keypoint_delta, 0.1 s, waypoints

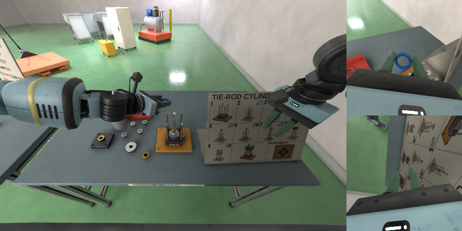R 311 283 224, -1 100 0, -43 -1 90, 26. L -40 299 389, 62 42 67, 74 0 -68, 46. Base. Head 0 45. Camera 503, 0 71 71, 100 0 0

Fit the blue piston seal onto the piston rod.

R500499500500501500500501500 L528475445499510491509510489 B500500500 E501500
